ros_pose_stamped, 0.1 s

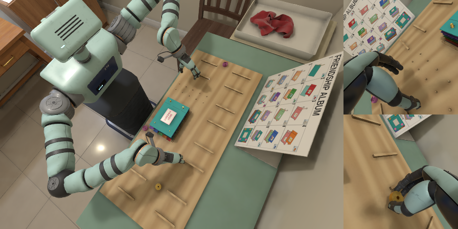R 637 -145 838, 0 0 -100, 92 38 0, 19, tips 13 23 104, 18 54 105, 3 55 105. L 492 228 894, 0 0 -100, -100 0 0, 64, tips 13 -1 105, 18 -77 106, 4 -78 105. Base. Camera 739 -164 1551, -29 24 -93, 84 53 -13
right_pose: {position: {x: 0.6374, y: -0.1450, z: 0.8384}, orientation: {x: 0.556, y: 0.831, z: 0.000, w: 0.001}}
right_gripper: {position: 0.0190}
right_thumb: {thumb_x: 0.0127, thumb_y: 0.0232, thumb_z: 0.1042}
right_index: {index_x: 0.0181, index_y: 0.0543, index_z: 0.1050}
right_middle: {middle_x: 0.0031, middle_y: 0.0554, middle_z: 0.1048}
left_pose: {position: {x: 0.4924, y: 0.2279, z: 0.8937}, orientation: {x: 0.707, y: -0.707, z: 0.000, w: 0.000}}
left_gripper: {position: 0.0637}
left_thumb: {thumb_x: 0.0128, thumb_y: -0.0010, thumb_z: 0.1047}
left_index: {index_x: 0.0180, index_y: -0.0771, index_z: 0.1056}
left_middle: {middle_x: 0.0035, middle_y: -0.0775, middle_z: 0.1055}
base: {forward: 0.0000, left: 0.0000, turn_left: 0.000}

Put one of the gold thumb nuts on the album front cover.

right_pose: {position: {x: 0.6199, y: -0.0986, z: 0.8540}, orientation: {x: 0.515, y: 0.857, z: -0.001, w: 0.001}}
right_gripper: {position: 0.0042}
right_thumb: {thumb_x: 0.0134, thumb_y: 0.0338, thumb_z: 0.1016}
right_index: {index_x: 0.0177, index_y: 0.0486, index_z: 0.1033}
right_middle: {middle_x: 0.0033, middle_y: 0.0514, middle_z: 0.1034}
left_pose: {position: {x: 0.4927, y: 0.2282, z: 0.8935}, orientation: {x: 0.707, y: -0.707, z: 0.001, w: 0.001}}
left_gripper: {position: 0.0643}
left_thumb: {thumb_x: 0.0128, thumb_y: -0.0008, thumb_z: 0.1046}
left_index: {index_x: 0.0180, index_y: -0.0771, index_z: 0.1055}
base: {forward: 0.0000, left: -0.0002, turn_left: 0.000}
